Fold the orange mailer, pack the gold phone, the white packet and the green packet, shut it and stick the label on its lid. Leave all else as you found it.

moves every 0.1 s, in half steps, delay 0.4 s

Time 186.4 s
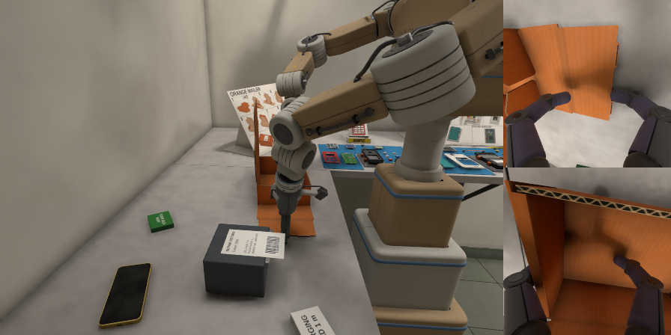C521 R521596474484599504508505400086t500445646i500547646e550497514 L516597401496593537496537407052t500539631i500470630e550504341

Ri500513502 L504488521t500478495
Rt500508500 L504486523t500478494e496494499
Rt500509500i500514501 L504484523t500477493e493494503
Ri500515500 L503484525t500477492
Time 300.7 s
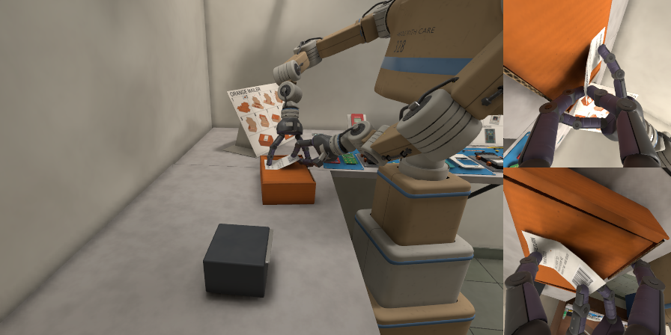C521 R529583471499591458593516532126t500425645i500571646e552500545 L533575464436544563443418499000t500506646i500493646e576526366

Lt500503500i500497500
Rt500509503
hold
Rt500509503 Lt500503500i500496500
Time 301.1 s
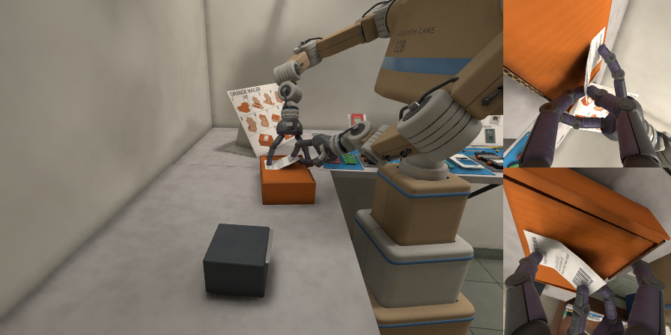C521 R529583471498591458593516532126t500426645i500571646e552500545 L533575464436544563443418499000t500507646i500493646e576526366

Rt500510503 L502496498
Li500496500
Rt500510503 Li500498499
Rt500510503 L502496498t500504500i500496499
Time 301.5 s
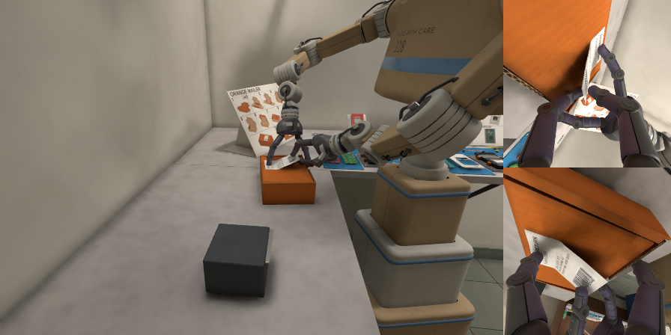C521 R529583471498591458593517532126t500426645i500571646e552500545 L533575464436544563443418499003t500509646i500490646e576526366

Rt500511503 Li500496499
L504494499t500504500i500496500
Li500497500
Rt500511503
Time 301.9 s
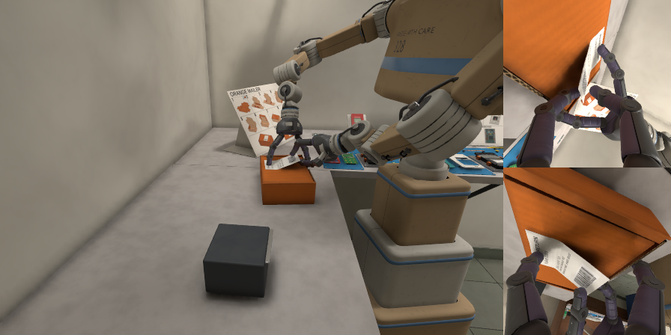C521 R529583471498591458593517532126t500427645i500571646e553500545 L533575464436544563443418499009t500512646i500486647e576526366

Li500499500
hold
Li500501500
Rt500511504
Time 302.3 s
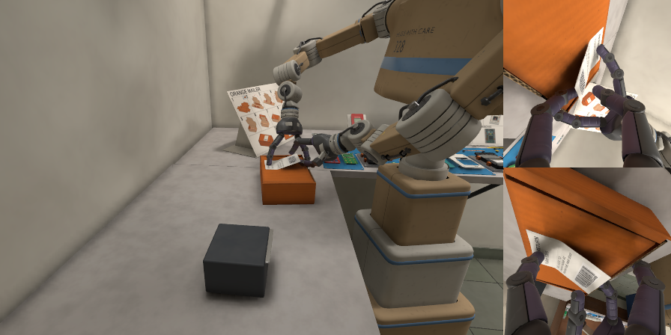C521 R529583471498591458593517532126t500428646i500571646e553500545 L533574464436544563443418499017t500516646i500482646e576526366

Rt500512504
L504498499i500501500
L505498497i500502500
L507498497
L508496500
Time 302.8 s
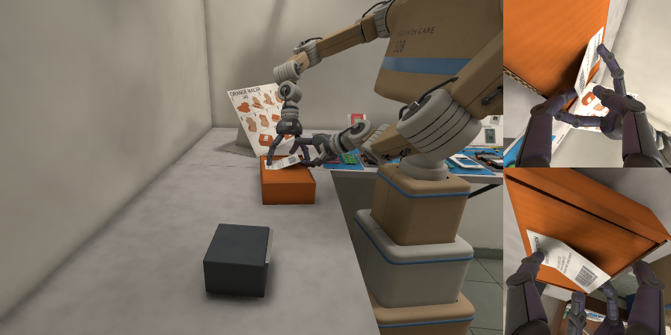C521 R529583471498591458593517532126t500428646i500571646e553500545 L533574464436544563443418499018t500516646i500482647e576526366

L508496500
Rt500512503 L508498500
Rt500513503
L504498499
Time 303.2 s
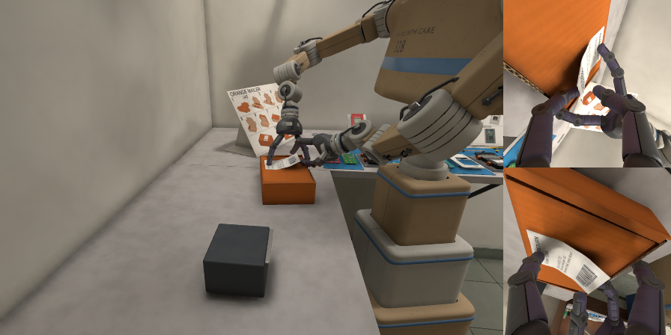C521 R529583471498591458593517532126t500428646i500571646e553500545 L534574464436544563443418499016t500516646i500483646e576526365

hold
hold
L504498499
L508496500
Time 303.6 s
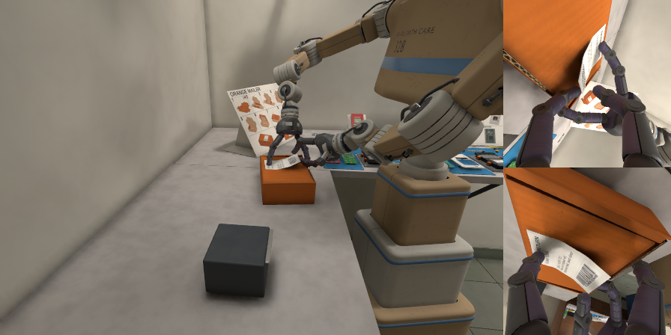C521 R529583471498591458593517532125t500429646i500571646e553500545 L535574464436544563443418499016t500516646i500484646e576527365

L511496498
L511496498
L511496498
L512494500
L512494500
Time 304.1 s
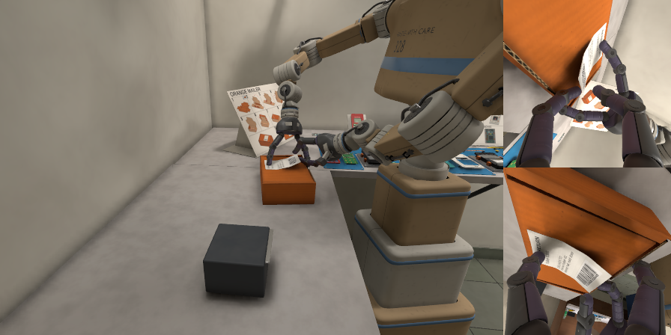C521 R529583471498591458593517532125t500429646i500571646e552500545 L536574464436544563443418499016t500516646i500484646e576527365

L510494500
L510496500
L513496498
L514494499
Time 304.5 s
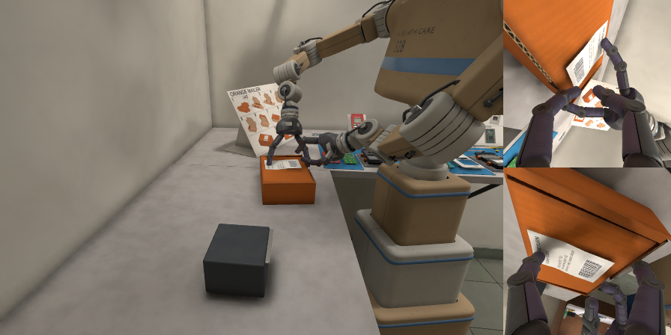C521 R529583471498591458593517532125t500429646i500571646e552500545 L538574464436544563443418499016t500516646i500484646e577527365

L516496499
L527500499e501502504
L537504499e509508508
Rt500513503 L549514501
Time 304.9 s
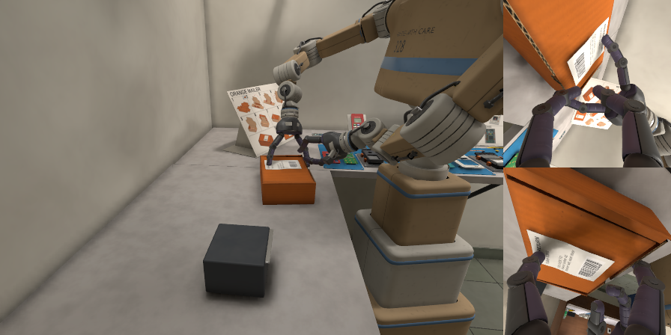C521 R529583471498591458593517532125t500429646i500571646e552500545 L540573464436544563443418499016t500516646i500484646e578528365

L555526500
L541538500
L522544500
L510540500
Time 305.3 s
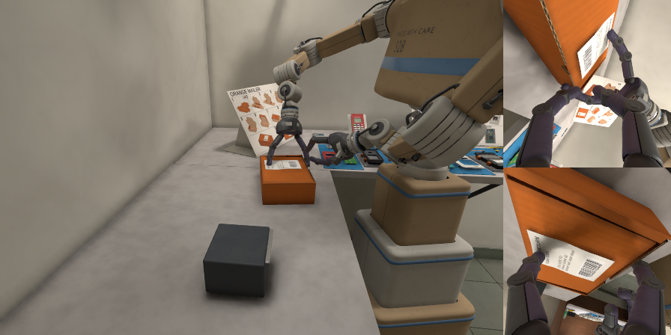C521 R528583471498591458593517532125t500429646i500571646e552500545 L546574464436544563443418499016t500516646i500484646e579529366

L506530499
L504516499
Rt500512503
hold
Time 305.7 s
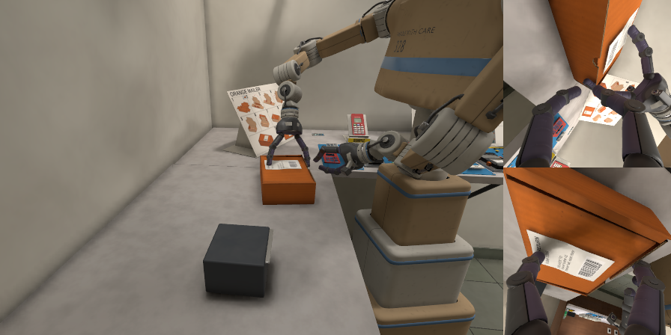C521 R529583471498591458593517532125t500429646i500571646e552500545 L553583465436544563443418499016t500516646i500484646e585534369

hold
hold
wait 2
L500498500
hold
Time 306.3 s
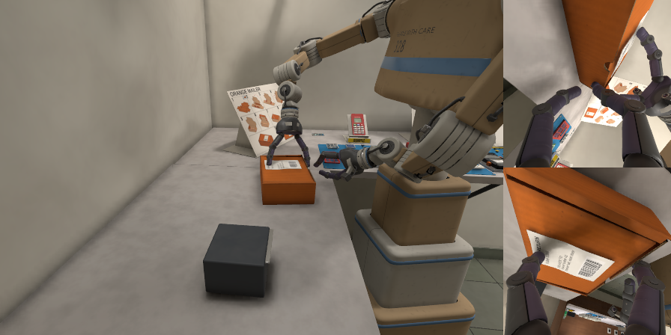C521 R529583471498591458593517532125t500429646i500571646e552500545 L554586465436544563443418499016t500516646i500484646e587535370

hold
Rt500512504
R508508501 L500498498
R504506501 L493502497
R498504500 L482506497
R496504499 L476508498
R500506500t500509502 L478506498
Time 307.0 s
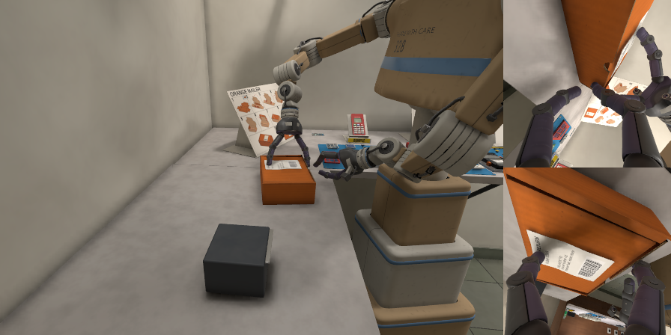C521 R529583471498591458593517532125t500428646i500571646e552500545 L553586465436544563443418499016t500516646i500484646e587535370

R520508502 L488502498
R540508502t500507502e502500502 L496500497
R553508502t500508502
R553506502
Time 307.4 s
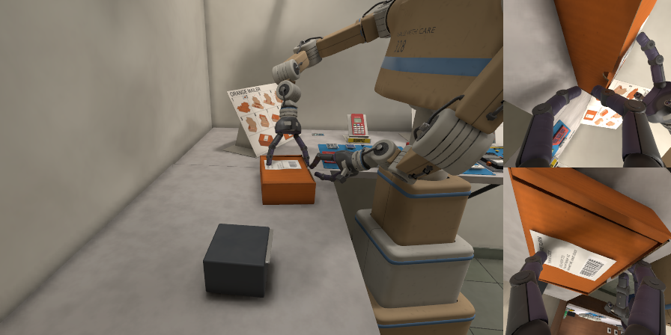C521 R528582470498591458593517532124t500432647i500572646e552499545 L549588465436544563443418499016t500516646i500484646e586535370

R553506502t500509502
R553506502 Lt500502501
R553508502
R555508502
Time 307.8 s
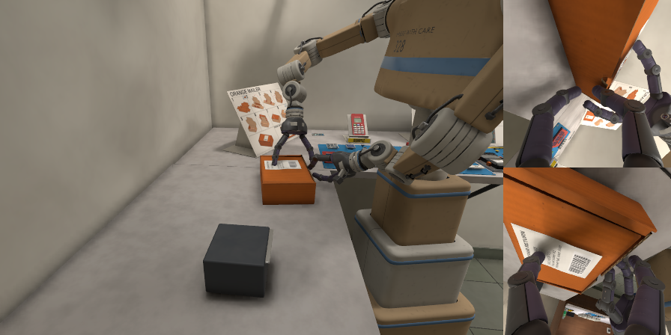C521 R534583471498591458593516531126t500428646i500571646e553499547 L548588464436544563443418499015t500515646i500484646e586534370

R553506502
R549506501
R532506502t500510503 Lt500502501
hold
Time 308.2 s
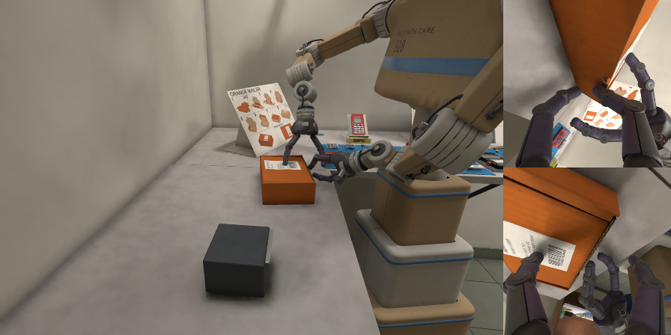C521 R543583471498591459594516531126t500427645i500571646e556501550 L548588464436544563443418499015t500516646i500484646e586534370

Rt500511504
Lt500503501
R508500500
R508476500
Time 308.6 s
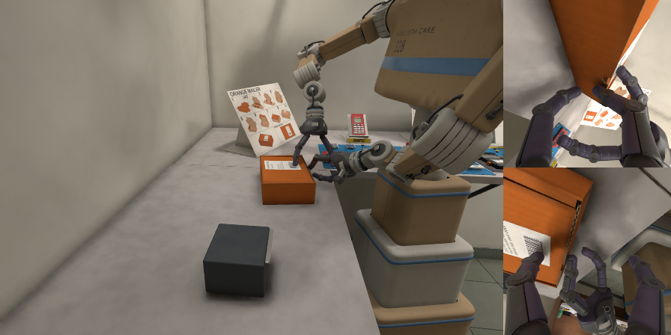C521 R550583471498591459594516532126t500428645i500571646e558503551 L548588464436544563443418499015t500516646i500484646e586534370

R505450505t500507503i500503500 L502498498
R499442528t500496499 L514496499
R494446556t500490497 L527494495t500508500i500494500
R493450570t500491497 L526478470t500518499i500483500
R493452570t500494498 L517462444t500517499i500481500
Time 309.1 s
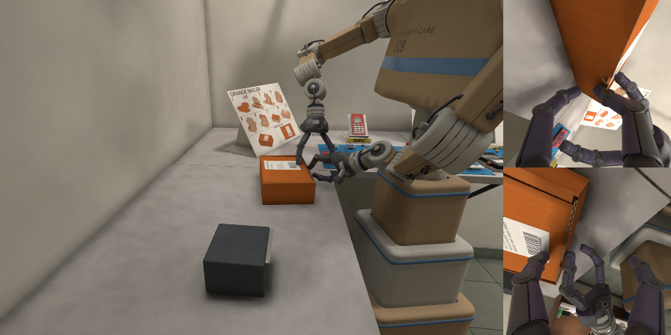C521 R551580472500591459594515532117t500437649i500571646e557502552 L548588464436544563443418499016t500517646i500484646e586534370

R491454570 L510456427e494482424
R491454568 L506454424e501480419
R494456564 L506450424
R496462554 L507452428
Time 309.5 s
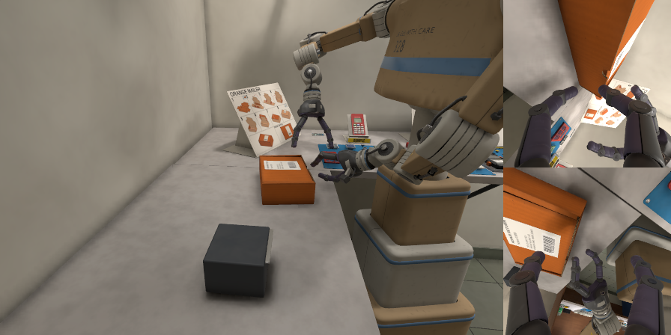C521 R549569484500591459594514532126t500428647i500574646e560493561 L552585461436544563443418499037t500529646i500475647e586535367

R496470544 L507456432
R496480530 L507464442e520478437
R499488516 L507472454e522484447
L506478467e513484464
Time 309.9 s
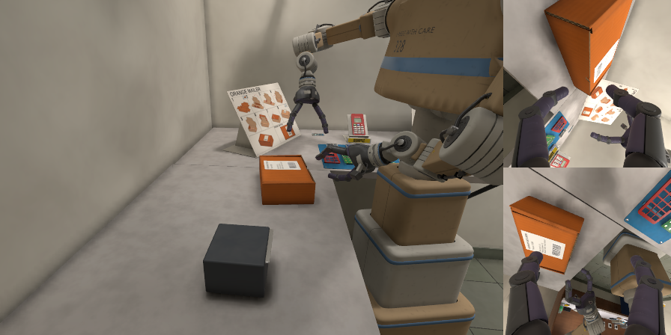C521 R547560498501591459594514532126t500426646i500574646e570485572 L554576445436544563442418499055t500536646i500464647e586530351

L503486482e504490480
hold
hold
L502498498
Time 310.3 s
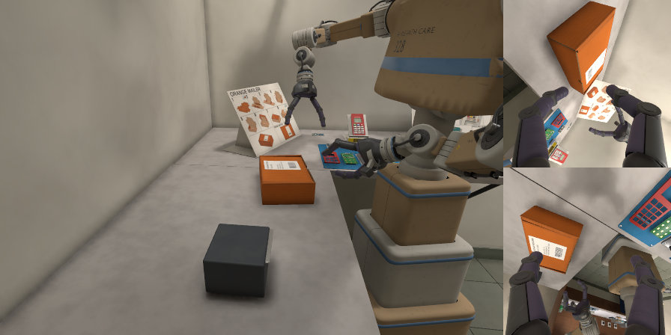C521 R547557504501591459594513532126t500426646i500574646e575481576 L555569434436544563442418499055t500536646i500464647e590525338

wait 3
L504498499
hold
hold
L502498498
hold
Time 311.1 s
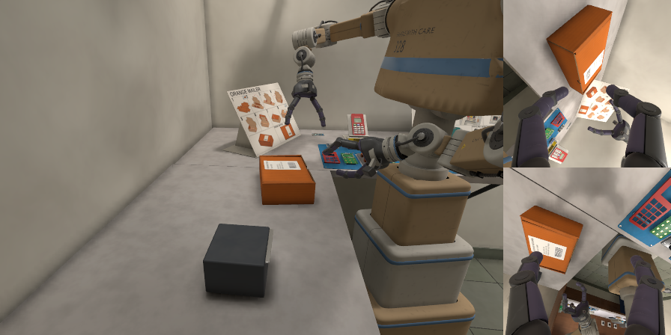C521 R547557504501591460594513532126t500426646i500574646e575481576 L555568432436544563443418499055t500536646i500464647e590524335

hold
hold
hold
hold
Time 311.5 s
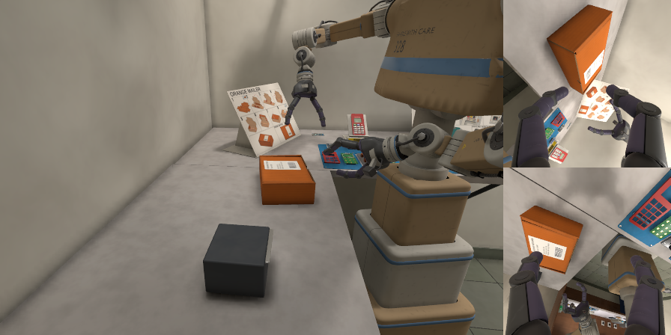C521 R547557504501591460594513532126t500426646i500574646e575481576 L555568432436544563443418499055t500536646i500464647e591524335

hold
hold
hold
L502498498
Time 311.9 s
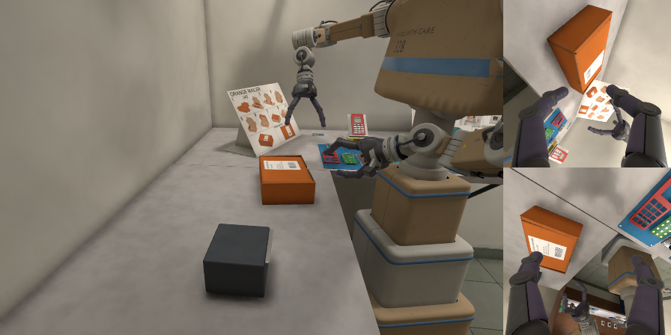C521 R547557504501591460594513532126t500426646i500574646e575481576 L555568432436544563443418499055t500536646i500464647e591524335

done
